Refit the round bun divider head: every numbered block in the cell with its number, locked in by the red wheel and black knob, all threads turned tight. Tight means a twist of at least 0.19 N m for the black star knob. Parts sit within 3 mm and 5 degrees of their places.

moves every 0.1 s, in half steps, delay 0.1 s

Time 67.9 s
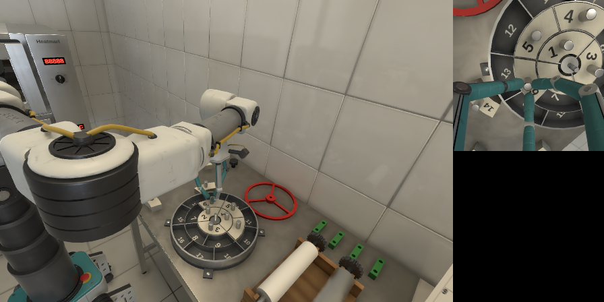C530 R494616380499600498435498424013t500486698i510506699m489508699e461539299

R448470546500510500500t500493501i509505501m493503501
R422486569502514499500m495502500
R402492587502516499500e528504549
R388496598502520499500t500499500e533502562
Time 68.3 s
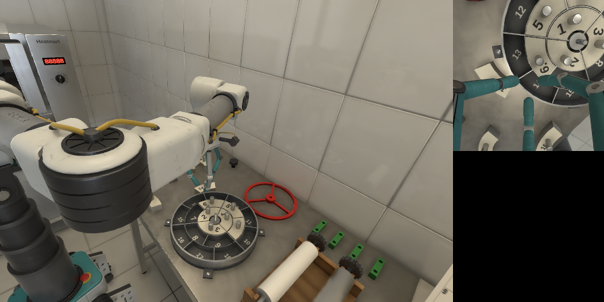C530 R486612388499600499431498428030t500478699i519511700m481511699e462539303

R381498602502520499500m499500500
R379498603502522499500i501500500
R381500602502520499500
R388504595502520499500
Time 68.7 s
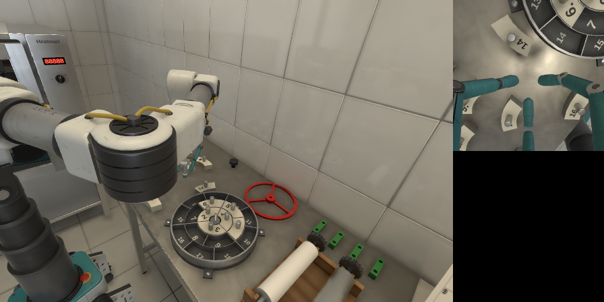C530 R467612405500600500423500436032t500478699i519511700m481511699e468540315

R400512584500518500500
R424518564500514500500
R447522544
R470516524503504501500
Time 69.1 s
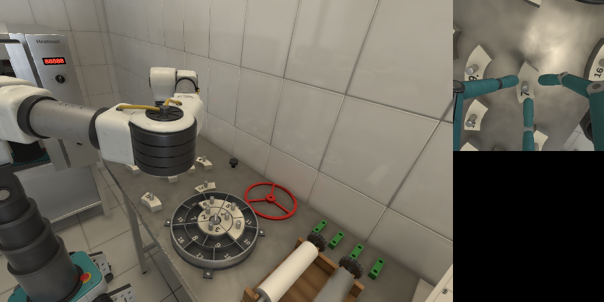C530 R452614418500600499418500443032t500478699i520511700m481511699e473542331

hold
hold
hold
R497510499500500500500t500502500i497498500m502499500
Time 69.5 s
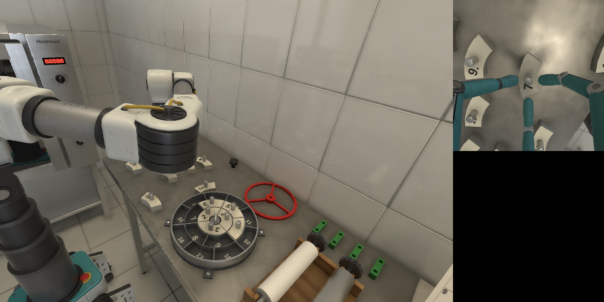C530 R450616420500600500417500444032t500478699i520511700m481511699e474544335

R497522499t500504500i495497500m504498500
R497536499t500504500i495497500m504498500e499504494
R497540499t500504500i495497500m504498500
R497534499t500504500i495497500m504498500
